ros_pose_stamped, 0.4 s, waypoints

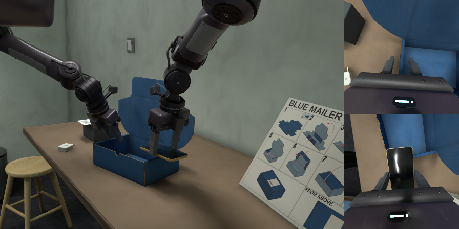R 433 -135 120, 3 20 -98, 99 -12 0, 68. L 484 140 79, 52 1 -86, 2 -100 0, 40. Base. Camera -223 -714 427, 74 63 -23, 65 -76 4
right_pose: {position: {x: 0.4328, y: -0.1353, z: 0.1198}, orientation: {x: -0.745, y: -0.659, z: -0.078, w: 0.068}}
right_gripper: {position: 0.0676}
left_pose: {position: {x: 0.4843, y: 0.1405, z: 0.0788}, orientation: {x: -0.963, y: -0.011, z: -0.269, w: 0.004}}
left_gripper: {position: 0.0402}
base: {forward: 0.0000, left: 0.0000, turn_left: 0.000}

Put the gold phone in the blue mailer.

right_pose: {position: {x: 0.4541, y: -0.0090, z: 0.1154}, orientation: {x: -0.696, y: -0.710, z: -0.076, w: 0.072}}
right_gripper: {position: 0.0611}
left_pose: {position: {x: 0.4841, y: 0.1412, z: 0.0787}, orientation: {x: -0.963, y: -0.011, z: -0.269, w: 0.004}}
